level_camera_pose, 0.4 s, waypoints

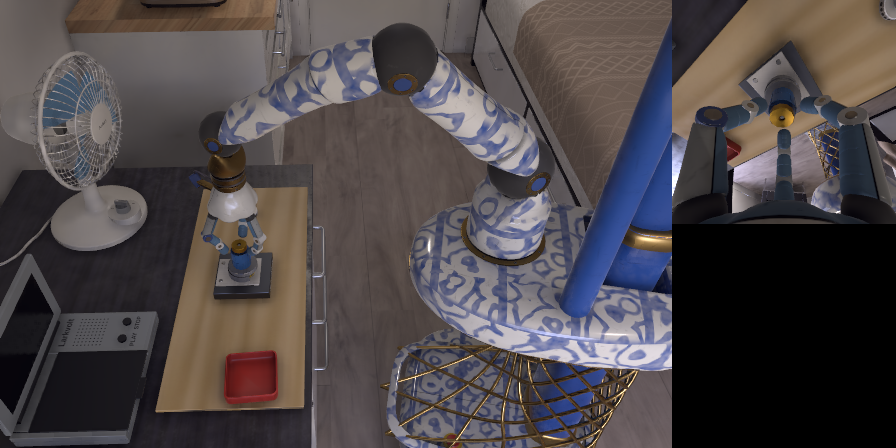R -192 801 797, 0 100 0, 90 0 43, 44, tips 0 -30 146, 26 15 146, -26 15 146. Base. Camera 911, -1 69 73, 100 1 0
R452700449500600500590500543044t500500500i500500500m500500500 B500500500

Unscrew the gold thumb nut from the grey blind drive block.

R452700449500600500590500543035t500505500i496498500m504498500 B500501500
